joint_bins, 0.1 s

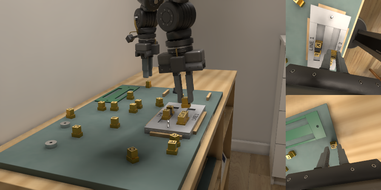R joints 102 21 -127 71 -62 21 -39, 629 -269 71, 0 1 -100, 0 -100 -1, 23. L joints 105 2 -113 114 -61 11 115, 383 30 84, -12 -1 -99, -99 -7 12, 15. Torso joints 740. Base. Camera 165 732 307, 42 -86 -28, -90 -43 -3

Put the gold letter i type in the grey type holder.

127 128 128 127 129 127 128 54 126 128 127 128 128 125 128 0 128 128 128 128
